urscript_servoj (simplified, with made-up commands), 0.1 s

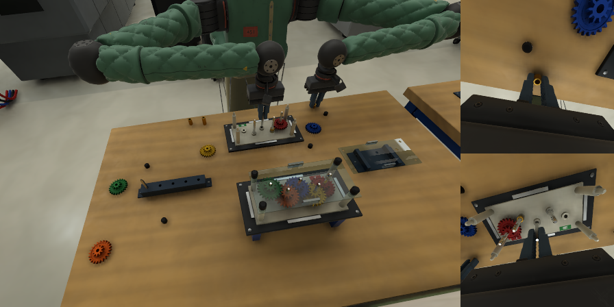R joints 98 45 -93 127 96 -89 84, 596 -108 82, 0 0 -100, -4 -100 0, 7. L joints 91 51 -93 138 -91 88 -95, 515 142 19, 0 0 -100, -4 -100 0, 15. Torso joints 556. Camera 1127 -302 587, -61 8 -79, 19 98 -5
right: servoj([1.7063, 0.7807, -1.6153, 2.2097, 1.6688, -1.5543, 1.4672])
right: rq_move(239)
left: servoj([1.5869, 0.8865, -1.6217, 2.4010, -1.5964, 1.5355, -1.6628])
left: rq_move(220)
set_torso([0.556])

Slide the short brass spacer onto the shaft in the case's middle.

right: servoj([1.6941, 0.7802, -1.6219, 2.2108, 1.6530, -1.5468, 1.4686])
right: rq_move(255)
left: servoj([1.5848, 0.8856, -1.6226, 2.4011, -1.5999, 1.5346, -1.6613])
left: rq_move(255)
